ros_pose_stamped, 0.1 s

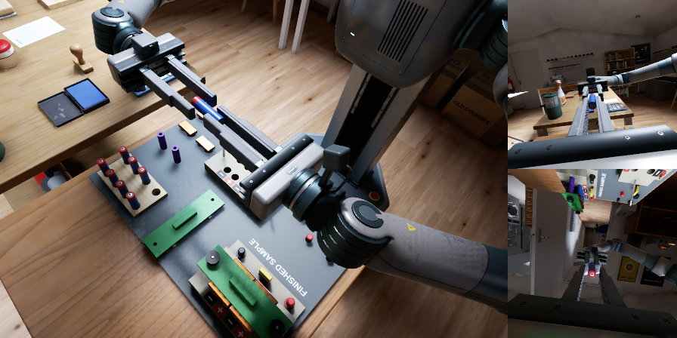R 617 -49 309, -3 100 0, -100 -3 0, 34. L 617 -2 310, 3 -100 0, -100 -3 0, 17. Camera 825 264 662, -44 -37 -82, -73 68 8
right_pose: {position: {x: 0.6172, y: -0.0489, z: 0.3089}, orientation: {x: -0.508, y: 0.492, z: 0.508, w: 0.491}}
right_gripper: {position: 0.0338}
left_pose: {position: {x: 0.6169, y: -0.0022, z: 0.3104}, orientation: {x: 0.509, y: -0.491, z: 0.507, w: 0.492}}
left_gripper: {position: 0.0168}

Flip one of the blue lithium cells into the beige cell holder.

right_pose: {position: {x: 0.6179, y: -0.0546, z: 0.3089}, orientation: {x: -0.508, y: 0.492, z: 0.508, w: 0.491}}
left_pose: {position: {x: 0.6166, y: 0.0042, z: 0.3103}, orientation: {x: 0.509, y: -0.491, z: 0.508, w: 0.492}}
left_gripper: {position: 0.0000}
